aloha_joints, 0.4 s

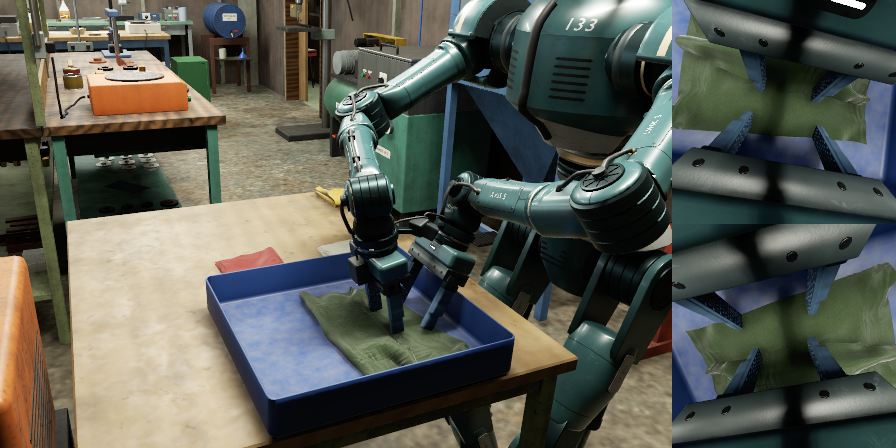R joints 64 4 -88 69 75 -85 -111, 426 34 23, -18 1 -98, 6 100 0, 63. L joints 65 22 -108 115 30 -80 101, 371 34 20, 44 -4 -90, -8 -100 0, 84. Torso joints 439. Base. Camera 891 757 518, -43 -83 -37, -89 45 2
[1.142, 0.391, -1.888, 2.005, 0.529, -1.405, 1.764, 0.76, 1.118, 0.072, -1.529, 1.212, 1.312, -1.491, -1.940, 0.58, 0.439, 0.000, 0.000, 0.000]

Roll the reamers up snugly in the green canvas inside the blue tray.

[1.133, 0.393, -1.893, 1.990, 0.529, -1.383, 1.760, 0.76, 1.112, 0.066, -1.531, 1.192, 1.309, -1.483, -1.953, 0.58, 0.439, 0.000, 0.000, 0.000]
